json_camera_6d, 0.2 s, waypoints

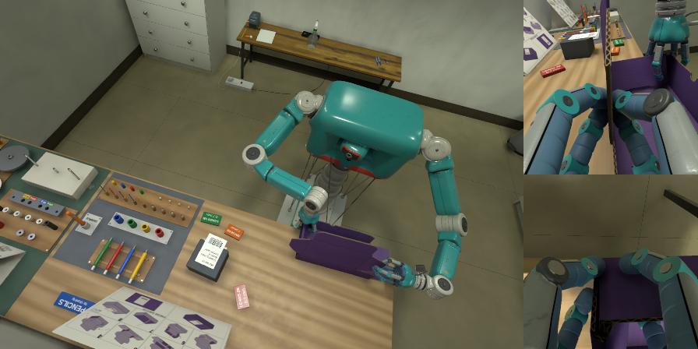R 185 210 1118, -4 57 82, 52 71 -47, 32, tips 0 -16 124, 18 0 124, 0 30 123, -25 0 124. L 406 327 932, -95 -30 11, 29 -95 -10, 0, tips 0 7 122, 8 0 122, 0 -7 123, -7 0 123. Base. Camera 1077, 8 -52 -85
{"right": {"position": [0.185, 0.210, 1.118], "rotation": [0.855, -0.404, 0.326, 0.518, 0.712, -0.475], "gripper": 0.032, "thumb": [0.000, -0.016, 0.124], "index": [0.018, 0.000, 0.124], "middle": [0.000, 0.030, 0.123], "ring": [-0.025, 0.000, 0.124]}, "left": {"position": [0.406, 0.327, 0.932], "rotation": [-0.129, 0.060, -0.990, 0.289, -0.953, -0.095], "gripper": 0.000, "thumb": [0.000, 0.007, 0.122], "index": [0.008, 0.000, 0.122], "middle": [0.000, -0.007, 0.123], "ring": [-0.007, 0.000, 0.123]}, "base": [0.000, 0.000, 0.000]}

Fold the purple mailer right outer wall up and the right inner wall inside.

{"right": {"position": [0.185, 0.211, 1.119], "rotation": [0.851, -0.415, 0.322, 0.525, 0.677, -0.516], "gripper": 0.002, "thumb": [0.000, -0.005, 0.114], "index": [-0.001, 0.000, 0.110], "middle": [0.000, 0.003, 0.111], "ring": [0.001, 0.000, 0.110]}, "left": {"position": [0.405, 0.327, 0.935], "rotation": [-0.138, 0.058, -0.989, 0.287, -0.953, -0.096], "gripper": 0.000, "thumb": [-0.002, -0.012, 0.109], "index": [-0.011, -0.004, 0.110], "middle": [-0.004, 0.025, 0.095], "ring": [0.023, -0.003, 0.097]}, "base": [0.000, 0.000, 0.000]}
